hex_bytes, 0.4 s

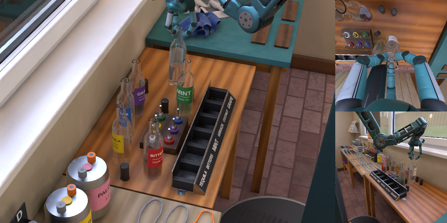R 62 895 1617, -1 100 0, 71 0 71, 20, tips 0 -16 152, 17 10 152, -17 10 152. Base. Camera 1174, 2 60 80, 100 -3 0

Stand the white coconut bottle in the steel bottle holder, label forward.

5459AE78B8077F3B54F70800800800800800800800800800800800800
